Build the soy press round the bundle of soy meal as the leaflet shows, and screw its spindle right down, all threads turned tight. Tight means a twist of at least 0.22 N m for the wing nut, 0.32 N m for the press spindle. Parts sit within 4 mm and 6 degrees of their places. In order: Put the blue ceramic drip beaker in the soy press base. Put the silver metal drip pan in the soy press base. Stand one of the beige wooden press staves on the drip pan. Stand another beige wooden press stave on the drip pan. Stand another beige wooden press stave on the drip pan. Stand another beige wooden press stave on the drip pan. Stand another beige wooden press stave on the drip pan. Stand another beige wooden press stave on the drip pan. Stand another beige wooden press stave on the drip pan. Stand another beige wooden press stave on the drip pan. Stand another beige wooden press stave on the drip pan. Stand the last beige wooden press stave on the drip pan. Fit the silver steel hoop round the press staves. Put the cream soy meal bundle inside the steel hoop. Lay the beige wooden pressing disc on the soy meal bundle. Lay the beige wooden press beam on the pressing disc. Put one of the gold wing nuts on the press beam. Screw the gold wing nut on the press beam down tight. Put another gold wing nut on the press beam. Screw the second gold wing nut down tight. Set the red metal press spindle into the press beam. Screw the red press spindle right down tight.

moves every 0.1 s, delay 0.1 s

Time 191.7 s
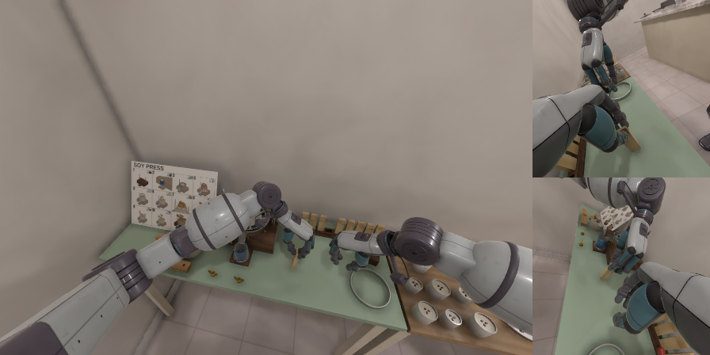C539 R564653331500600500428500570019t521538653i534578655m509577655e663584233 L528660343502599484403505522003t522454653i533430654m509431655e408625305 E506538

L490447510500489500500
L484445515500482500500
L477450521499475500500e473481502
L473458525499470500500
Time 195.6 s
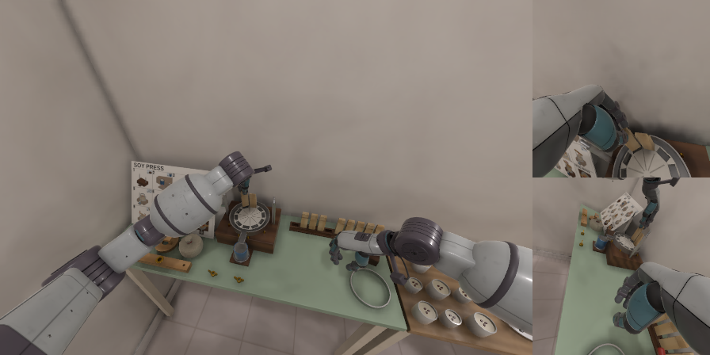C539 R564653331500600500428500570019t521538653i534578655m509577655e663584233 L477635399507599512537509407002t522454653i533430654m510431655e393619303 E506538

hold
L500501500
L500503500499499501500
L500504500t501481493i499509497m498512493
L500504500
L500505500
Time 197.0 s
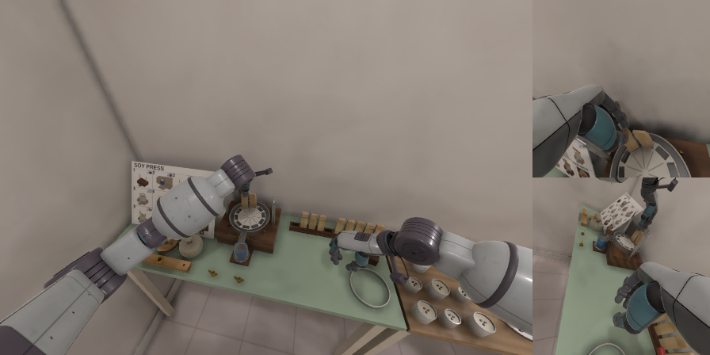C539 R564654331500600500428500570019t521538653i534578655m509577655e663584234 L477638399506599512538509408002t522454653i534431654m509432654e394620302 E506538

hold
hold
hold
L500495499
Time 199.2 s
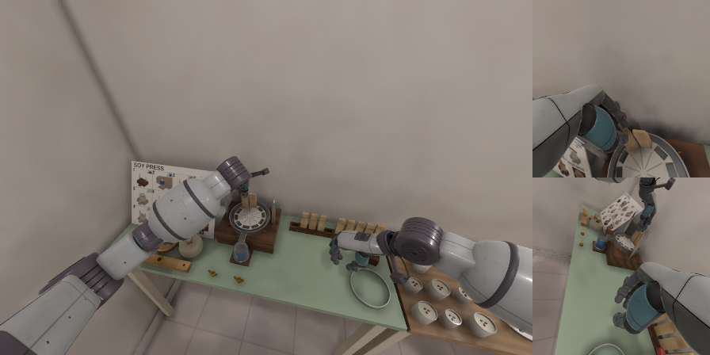C539 R564653331500600500428500570019t521538653i534578655m509577655e663584233 L476640399511599513537508407002t522454653i534431654m509432654e392622299 E506538

L500506500
L500506500
L500504500
hold
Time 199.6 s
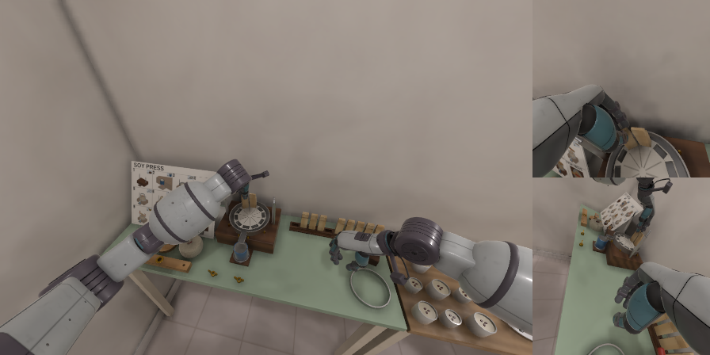C539 R564653331500600500428500570019t521538653i534578655m509577655e663584233 L476642399511599513537508407002t522454653i534431654m509432654e392623298 E506538

hold
Lt500490497i499505498m499506497
Lt500501500i500501500m500501500
Li500499500m500499500
L500501500
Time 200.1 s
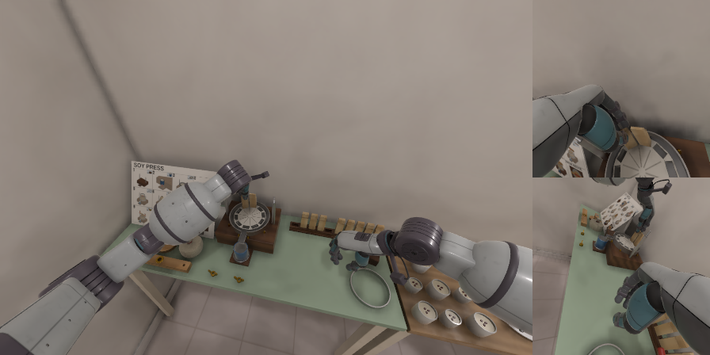C539 R564653331500600500428500570019t521538653i534578655m509577655e663584233 L476643399511599513537508407004t522455653i534430654m509431654e392623298 E506538

Lt500500499i500499500m500499500
Li500498500m500499500
Lt500504500i500495500m500495500
Lt500507501i500494500m500491500
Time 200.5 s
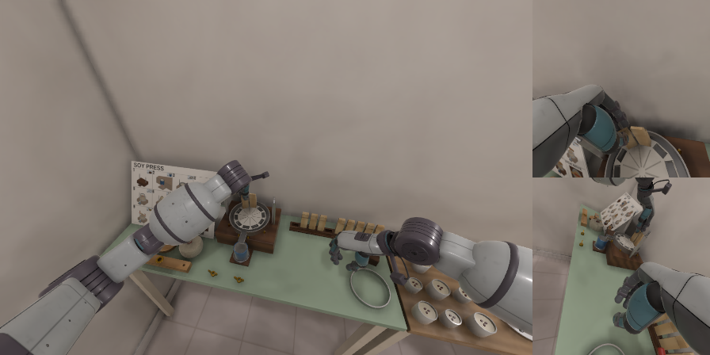C539 R564653331500600500428500570019t521538653i534578655m509577655e663584233 L476643399511599513537508407007t522456653i534429655m509430654e392623298 E506538

Lt500505501m500493500
Lm500497500
Li499499500
hold
R501496502500501500500t500497500i500502500m500503500 L500495500t499500500e498496503
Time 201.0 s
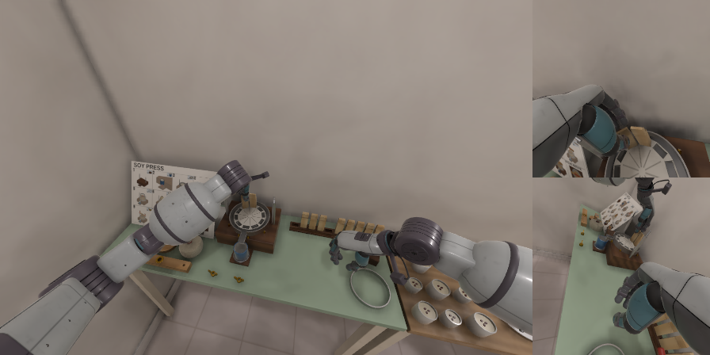C539 R564653331500600500428500570019t521538653i534578655m509577655e663584233 L476643399511599513537508407019t522462654i534423655m509422654e392623298 E506538

R502488505500503500500 L500487500e498493505
R505482517500510500500 L497474499500501500500e496489507
R510480535501520500500 L492461497499503501500e492484509
R515484549501528500500 L478456495498508502500e478478505
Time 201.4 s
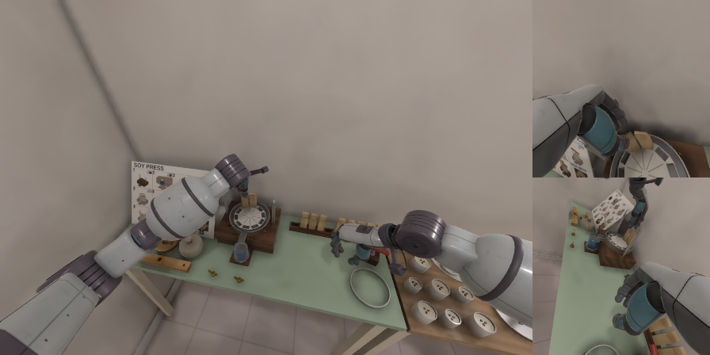C539 R566648336500600500436500577024t521536653i534580655m509580655e663583235 L475635399511599513536508407020t521462654i533422654m509422654e391621300 E506538

R517489555501533500500 L461458493497515503500e460471495
R517495557501534500500 L447467490495521504500e446466483
R516498558502534500500 L438476487495524505500e440464473
R516504556502534499500 L436487485495524506500e441464465
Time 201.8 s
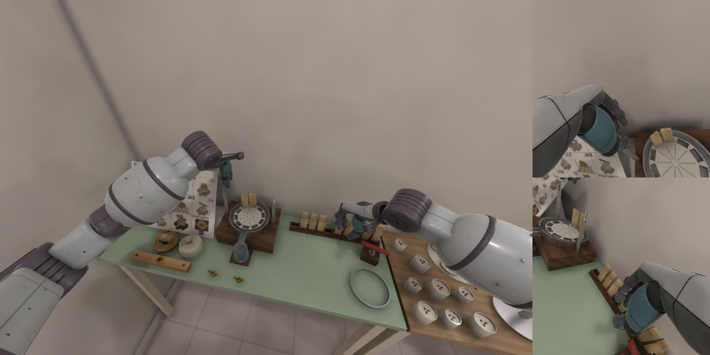C539 R572644356499600501472499596024t521535653i534580655m509580655e657591244 L462621396508599507517506402020t521462654i533422654m509422654e376609298 E506538

R516512553502532498500 L437497485496524506500
R514516544503526498500 L449504489497520504500
R508520526502516498500 L467514494498512502500
R504517511501507498500 L485514497499506501500
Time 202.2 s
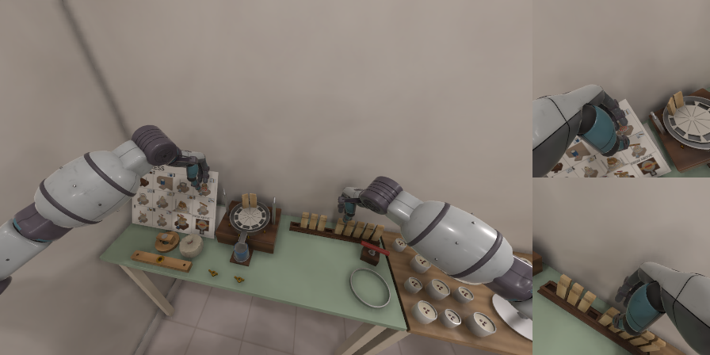C539 R579649379499600503519498598024t521535653i534580655m509580655e646603258 L435620390500600500482500402020t521462654i533422654m509422654e355596284 E506538

L496506499
hold
hold
R499501500 L499501500
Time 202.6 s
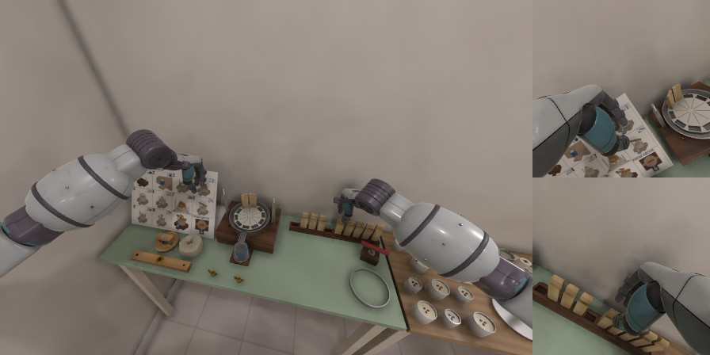C539 R580652381500600503522497597024t521535653i534580655m509580655e643606260 L433622389500600500479500402020t521462654i533422654m509422654e352595281 E506538

hold
hold
hold
hold
R501507500
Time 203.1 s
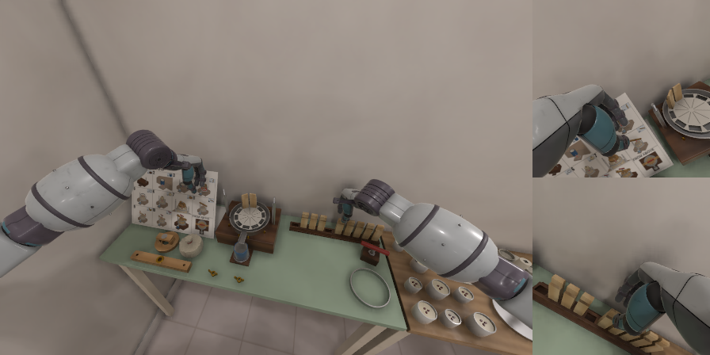C539 R580652381501600503522497597024t521535653i534580655m509580655e643606260 L433622389500600500479500402020t521462654i533422654m509422654e352595281 E506538

R500515500t500503500i500498500m500498500
R500520500t500506500i500495500m500495500
R500518500501500500500i500495500m500495500
R500511500t500505500i500494500m500495500
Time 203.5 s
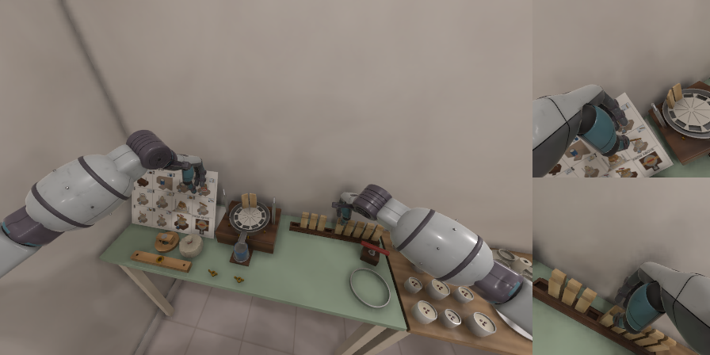C539 R580658381501600503522497597017t521539653i534577655m509577655e642608259 L433622389500600500479500402020t521462654i533422654m509422654e352595281 E506538

Rt500504500i500494500m500495500
Rt500504500i500494500m500495500
Rt500505500i500494500m500495500
Rt500505500i500494500m500494500
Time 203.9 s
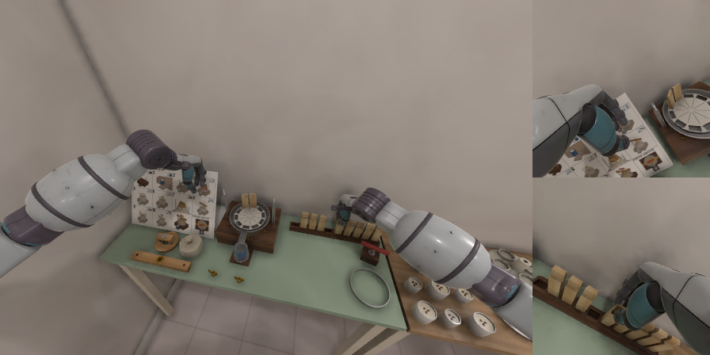C539 R580660381501600504522496597007t522544653i534571655m509572655e642609259 L433622389500600500479500402020t521462654i533422654m509422654e352595281 E506538

Rt500504499i499497499m500498499
Rt501512496i498495497m500495497
Rt502520492i498492496m500493495
R500499500t502521492i498490496m499491495
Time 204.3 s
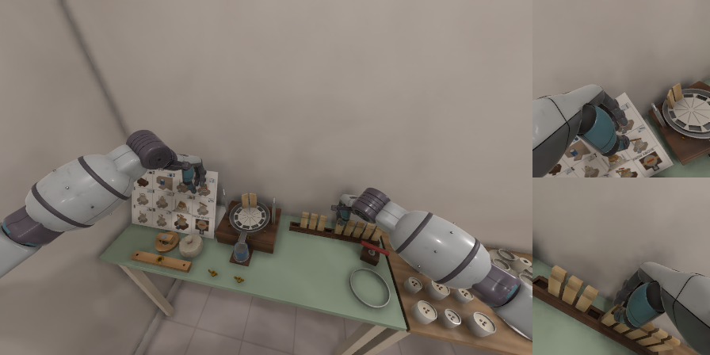C539 R580660381501600504522496597003t521545653i533569655m509570655e642609259 L433622389500600500479500402020t521462654i533422654m509422654e352595281 E506538

R500491500t502521492i498488496m499490495
R498482498500498500500
R487476491500489500500e511485499
R475475482500478500500
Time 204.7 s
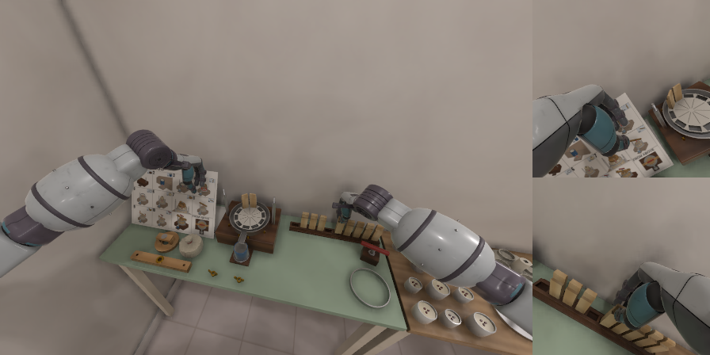C539 R579655380501600504519496598002t521546653i534568655m509570654e642608259 L433622389500600500479500402020t521462654i533422654m509422654e352595281 E506538

R466481474500470500500 L500500499
R461488471500465501500
R459495470499463501500
R459499471499463501500
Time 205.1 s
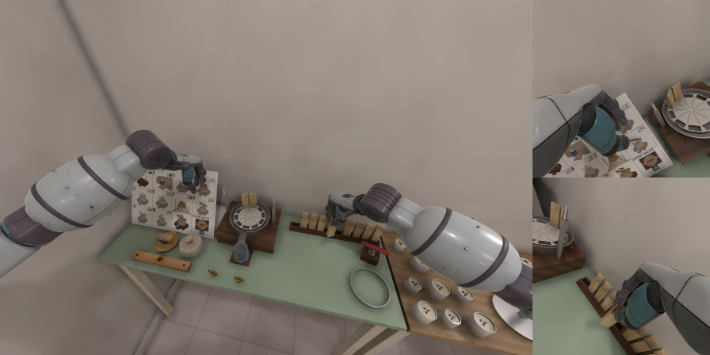C539 R564648370500600505475495597002t521546653i534568655m509570654e648601257 L433622389500600500479500402020t521462654i533422654m509422654e352595281 E506538

R459501471499464501500
R459502471499464502500
R459504470499463502500
R459506471499463501500
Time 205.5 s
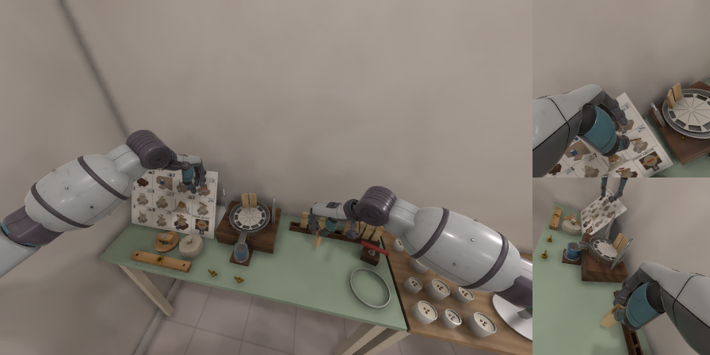C539 R547648357498600504429496570002t521546653i534568655m509570654e649598258 L433622389500600500479500402020t521462654i533422654m509422654e352595281 E506538

R459512472499464501500e487504521
R461517474499467501500
R473522481499477501500
R487521490499488501500
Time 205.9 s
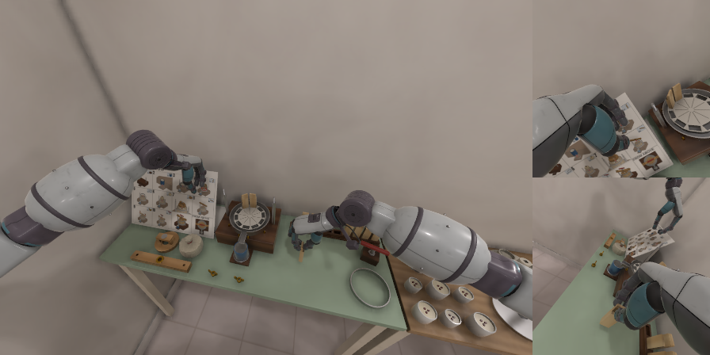C539 R530654345497600503404496528002t521546653i534568655m509570654e644599265 L433622389500600500479500402020t521462654i533422654m509422654e352595281 E506538

R496514497
R499505499
hold
hold
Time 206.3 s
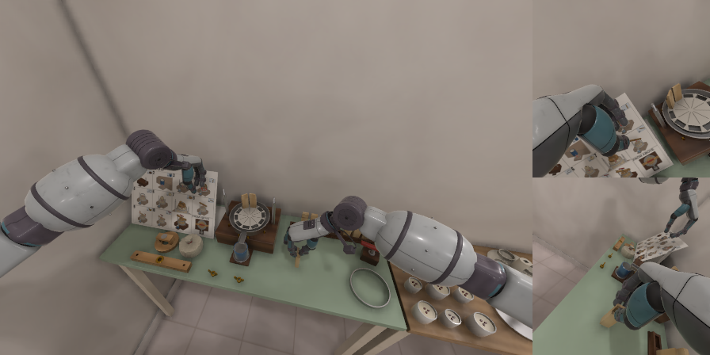C539 R528659344496600502403495523002t521546653i534568655m509570654e642602267 L433622389500600500479500402020t521462654i533422654m509422654e352595281 E506538

hold
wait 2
L500500500
R499500500499501500500
R499501500499502501500
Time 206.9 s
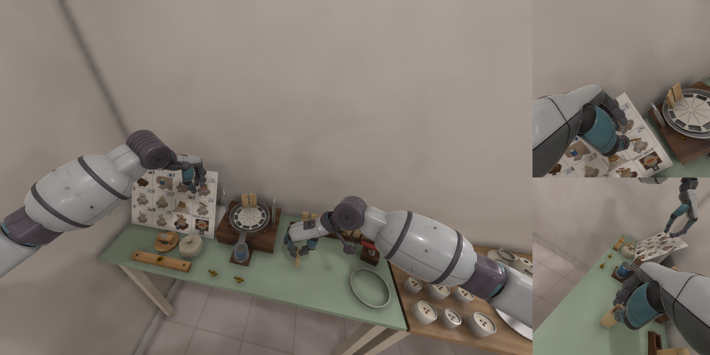C539 R528659344496600502403495523002t521546653i534568655m509570654e642602267 L433622389500600500479500402020t521462654i533422654m509422654e352595281 E506538

R499502500499501501500
R500504500
R500504500
R500505499
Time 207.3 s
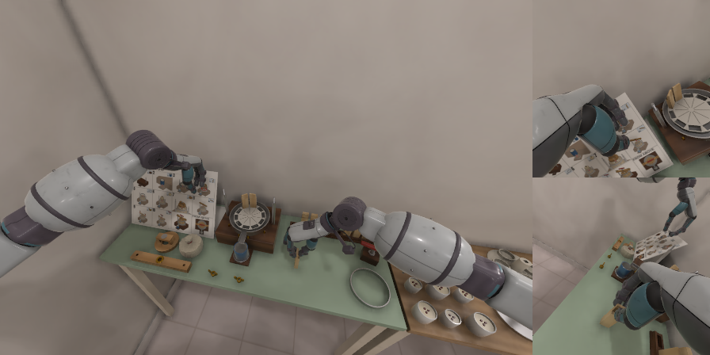C539 R528660344495600500403495524002t521546653i534568655m509570654e641603267 L433622389500600500479500402020t521462654i533422654m509422654e352595281 E506538

R500504499
R500504500
R500504501
R500504500
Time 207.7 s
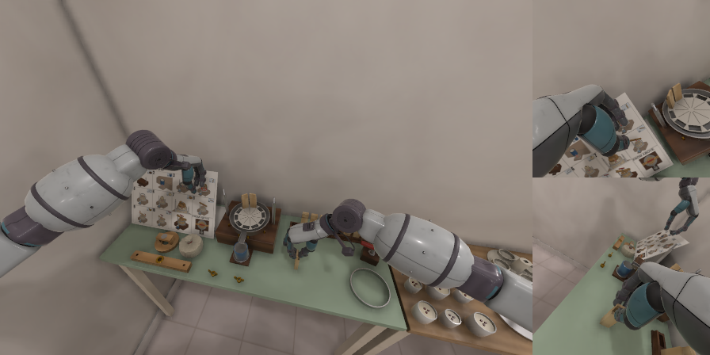C539 R528662344495600500403495524002t521546653i534568655m509570654e641604266 L433622389500600500479500402020t521462654i533422654m509422654e352595281 E506538

Rt503520493m499490496
hold
R500502500
hold
R500500500
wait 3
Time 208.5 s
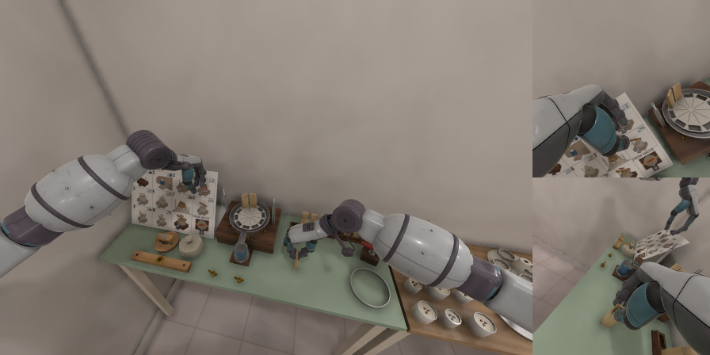C539 R528662344495600500403495524002t522546653i534568655m509569654e641604266 L433622389500600500479500402020t521462654i533422654m509422654e352595280 E506538

Rt503518494i498490496m499492496
Rt501507498i499496499m500497499
Rt500499500i500501500m500501500
hold
Ri500501500m500501500
Rt500500499i500501500m500501500
Rt500498500i500502500m500502500
Rt500494500i500507500m500506500
Rt500493500i500508499m500506499
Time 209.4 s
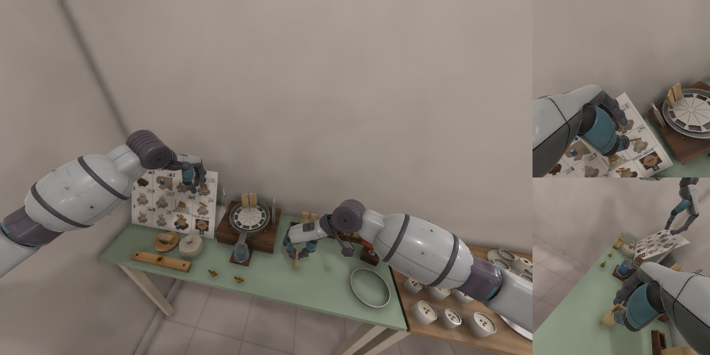C539 R528662344495600500403495524007t521544653i534570655m509572655e641604266 L433622389500600500479500402020t521462654i533422654m509422654e352595281 E506538

Rt500496500i500506500m500504500
Rt500499500i500502500m500502500
hold
Li500499500m500499500
R500494500 L504495498500502500500t500502500i500498500m500497500
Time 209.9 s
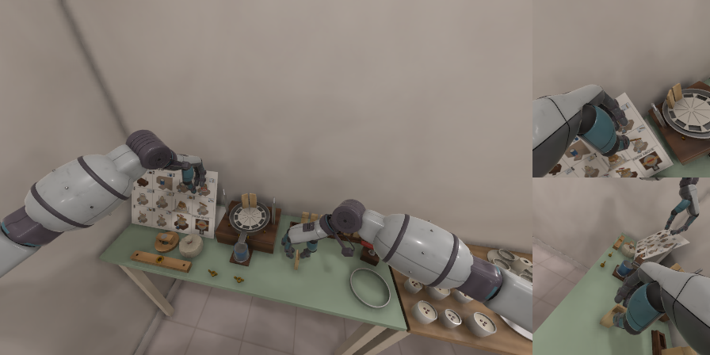C539 R528662344495600500403495524019t521538653i534578655m509578655e641604266 L433622389500600500479500402020t521462654i533422654m509422654e352595281 E506538

R501486499 L510488495500505501500
R511476496500505500500 L526489488501512502500
R525471491500511499500 L544497479502520503500
R543475485500518498500 L555506473502525504500
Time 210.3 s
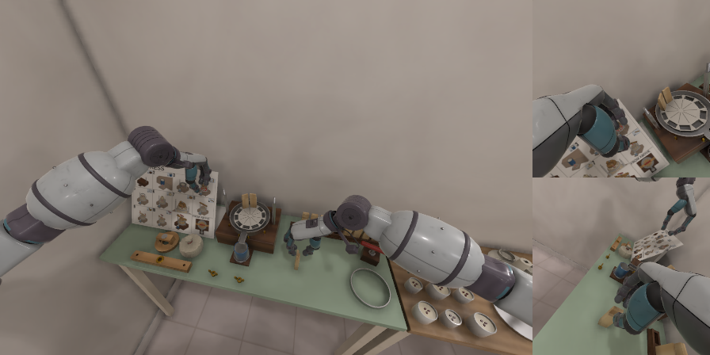C539 R531655343495600501404495529019t521538653i534578655m509578655e644602265 L440619385498600501467500406024t521464654i533420654m509419654e353594282 E506538

R556483480500523498500 L558511472503527504500
R561493477499525498500 L558517472503527504500
R559501478499525498500 L556519472503526503500
R544509484499519498500 L555520472503526502500
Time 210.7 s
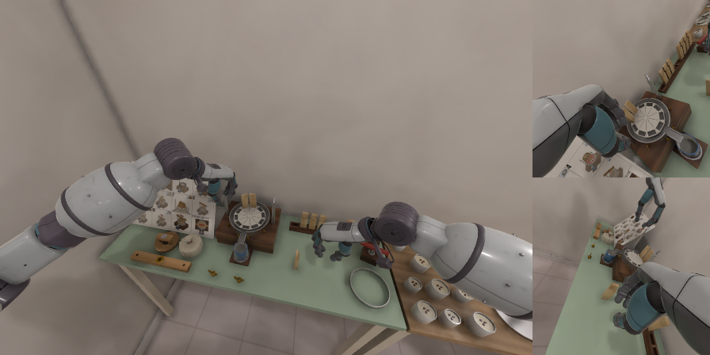C539 R554649335498600501419498559019t521538653i534578655m509578655e657589246 L464624374493599508433501425024t521464654i533420655m509419654e359600287 E506538

R525515491500511499500 L555520473503527502500
R510513497 L555520474504527502500
L555520474504527501500
L555520473504526501500
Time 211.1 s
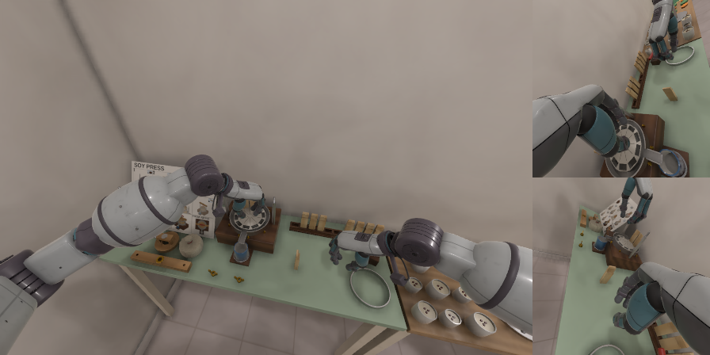C539 R564653331499600501429499570019t521538653i534578655m509578655e663583233 L485631364494599515412501452024t521464654i533420655m509419654e369607293 E506538

L554520472504526500500
L554521472505526499500
R500500500500501500500 L553523473505526499500
L550527475504525499500
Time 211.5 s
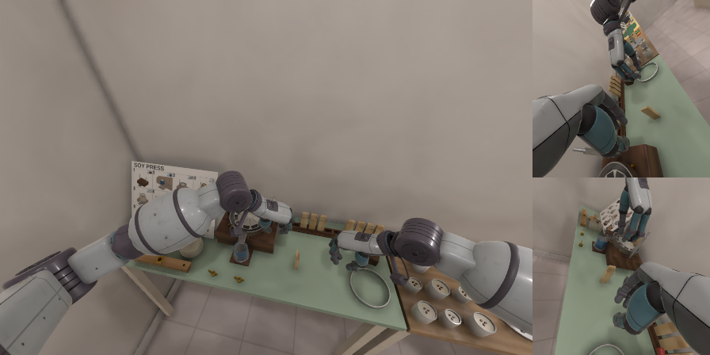C539 R564653331500600501428499570019t521538653i534578655m509578655e663583233 L508640352500597523401503489024t521464654i533420655m509419654e381614298 E506538

L545530477503522499500
L531529484502516499500
L517524491501509499500
L506514497
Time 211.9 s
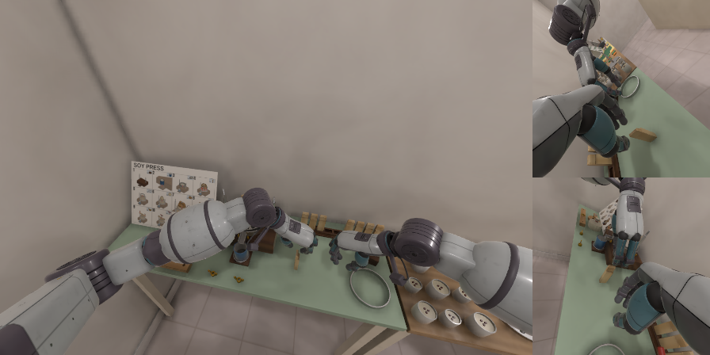C539 R564654331500600501429499570019t521538653i534578655m509578655e663583233 L527653343509596527403503523024t521464654i533420655m509419654e393620302 E506538

hold
hold
hold
hold
L499504500
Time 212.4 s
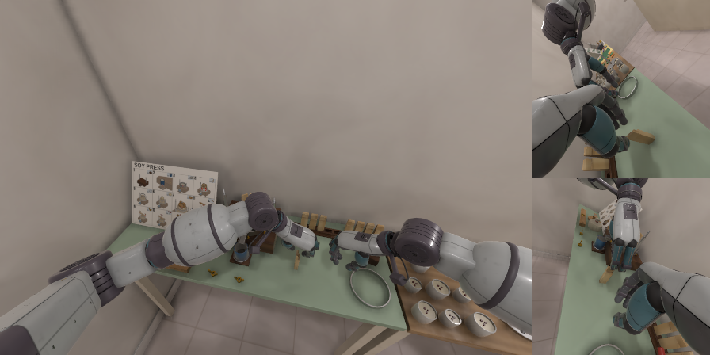C539 R564653331500600501429499570019t521538653i534578655m509578655e663583233 L529655342510596527403503524024t521464654i533420655m509419654e394622301 E506538

L498509500
L498514500501499500500
L499517500t500497500i500501500m500501500
L500515499t500493500i500505500m500505500
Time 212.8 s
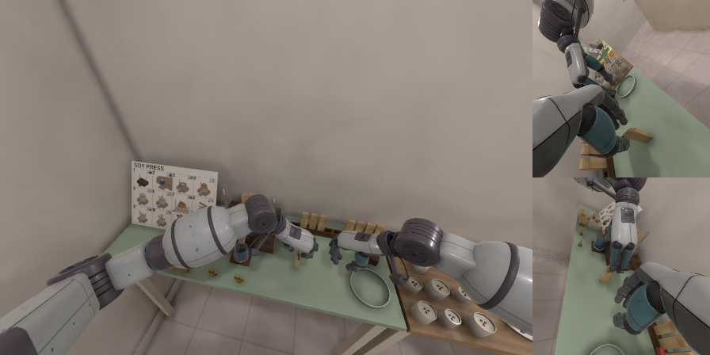C539 R564653331500600501429499570019t521538653i534578655m509578655e663583233 L528659342510596528403503523024t521464654i533420655m509419654e393623300 E506538

L500511500
L500506500t500494500i500505500m500505500
Lt500495500i500505500m500505500
Lt500495500i500505500m500505500
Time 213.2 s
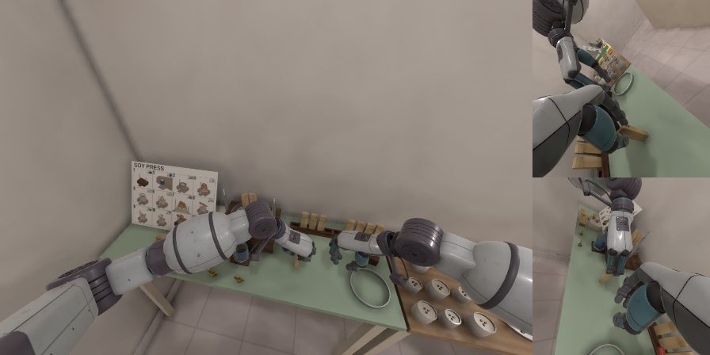C539 R564653331500600501429499570019t521538653i534578655m509578655e663583233 L528663342510596528403503523012t521457654i533425655m509424654e393624298 E506538

Lt500495500i500505500m500505500
Lt500499500m500505500
Lt501492497i500503498m499503498
Lt502483494i499506497m499505497
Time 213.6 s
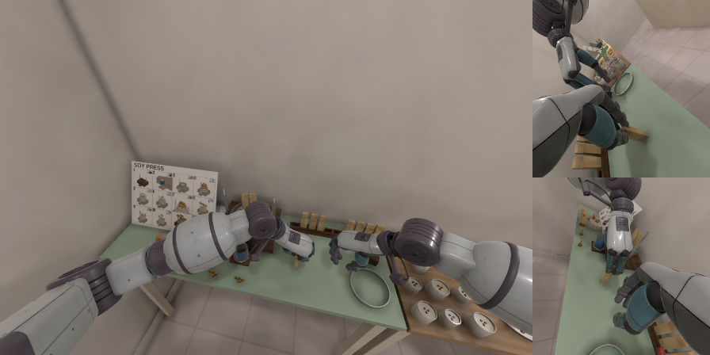C539 R564653331500600501429499570019t521538653i534578655m509578655e663583233 L528663342510595528403503523005t521455654i534430655m509429655e393624298 E506538

Lt503476491i498509496m499508495
L500499500t503479492
L501491500
L499482501500498500500i498510497
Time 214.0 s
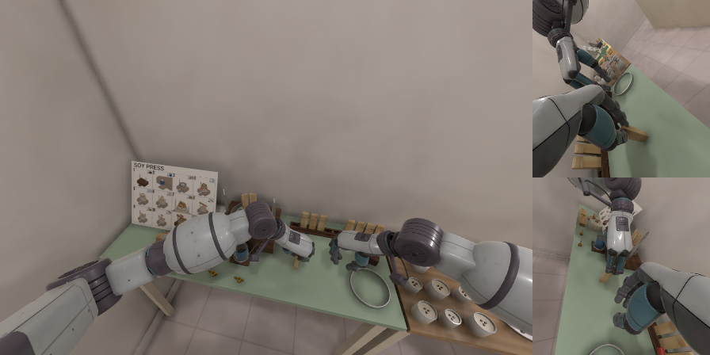C539 R564653331500600501429499570019t521538653i534578655m509578655e663583233 L528663342510595528403503523002t521452653i534429654m509429654e393624298 E506538

L493472506500489500500
L486466512499479500500
L481465517500471500500
L478471520500467500500
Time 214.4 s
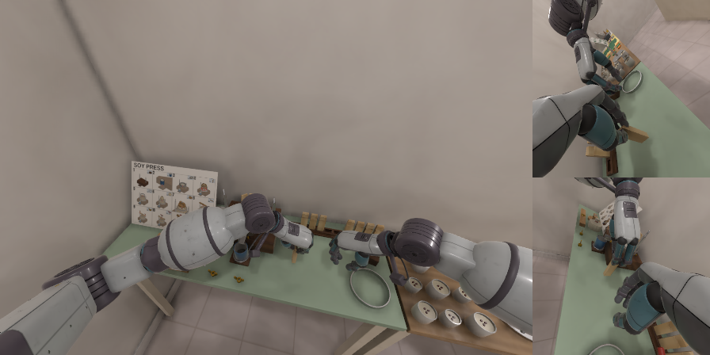C539 R564653331500600501429499570019t521538653i534578655m509578655e663583233 L525653345505596529400503508002t521452653i533429655m509429654e392623298 E506538

L477476521500465500500
L477477522501464501500
L477478522501464501500
L476480522501465501500
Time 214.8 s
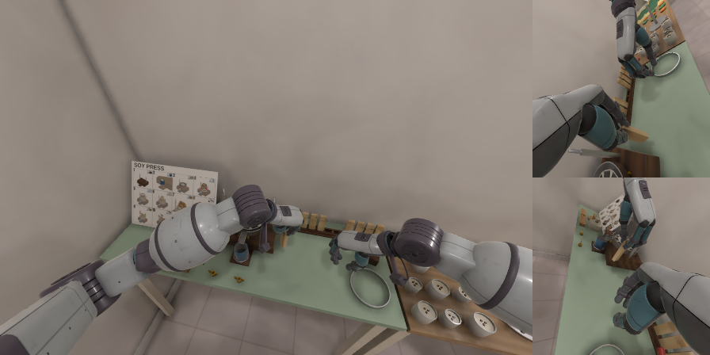C539 R564653331500600501429499570019t521538653i534578655m509578655e663583233 L515641354491596527409503459002t521452653i533429655m509429654e393625297 E506538

L476481522501465501500e519503509
L477482522500464502500e523502513
R500500500 L476482522500464502500
L477482522500465502500
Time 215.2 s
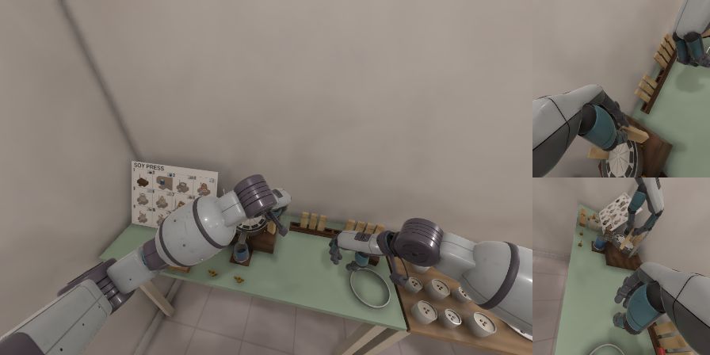C539 R564653331500600501429499570019t521538653i534578655m509578655e663583233 L505634362480596521436503423002t521452653i533429655m509429654e400627299 E506538

L476481523501465502500
L478482522501466502500e524490521
L485486517500474502500e500465532
L491490511500484502500e477439541
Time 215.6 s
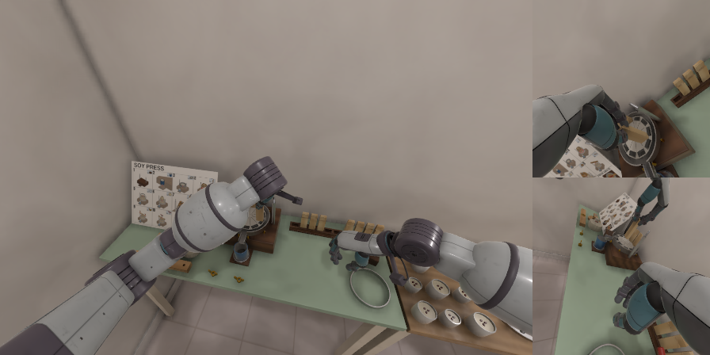C539 R564654331500600501429499570019t521538653i534578655m509578655e663583233 L495627371472596507482502402002t521452653i533429655m509429654e410626306 E506538

L490493509500488502500e468427540
L489495508500488500500e475434532
L490494508499488500500e484442525
L492494507499488500500e490447521
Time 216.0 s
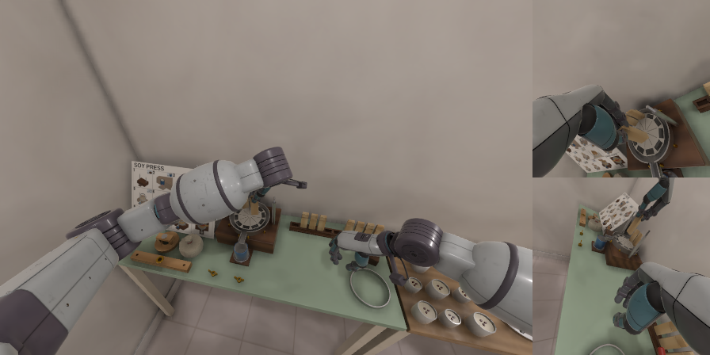C539 R564654331500600501429499570019t521538653i534578655m509578655e663583233 L489622376469595500510504401002t521452653i533429655m509429654e401600321 E506538

L490492510499485499500t502481493i498511496e493441521
L487491512499482499500e496437520
L484489514499480500500e500438517
L482488516499476500500e505438515
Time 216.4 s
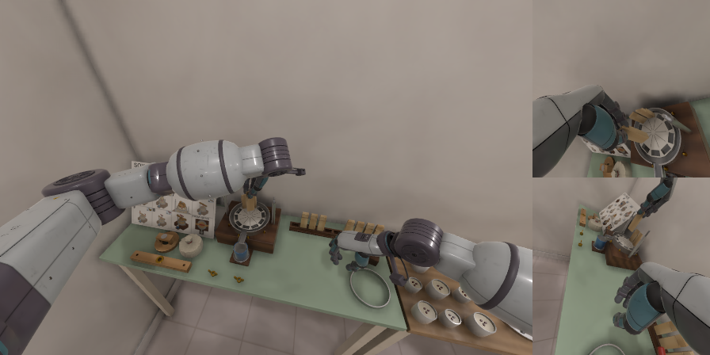C539 R564654331500600501429499570019t521538653i534578655m509578655e663583233 L485620379470595493531503405002t521452653i533430655m509429654e397575330 E506538

L479488519500470500500e510437513
L476489522500467500500e513442511
L474493523500466500500e515452508
L479507519499471500500e515469506
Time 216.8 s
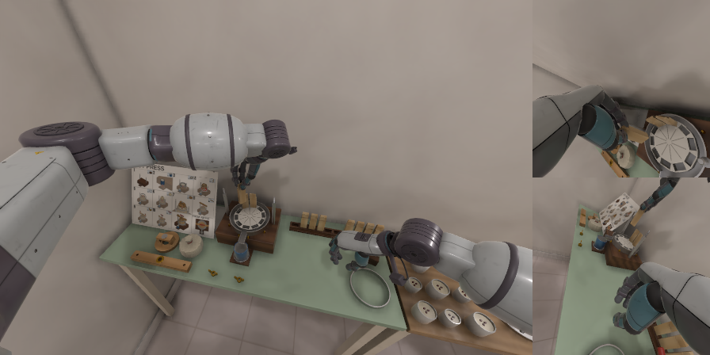C539 R564654331500600501429499570019t521538653i534578655m509578655e663583233 L477616385474595483562503422002t521452653i533430655m509429654e401550335 E506538

L488523513500483500500e516481506
L496537507500493500500e517490506
L501542504e518493506
L503535504e518492505
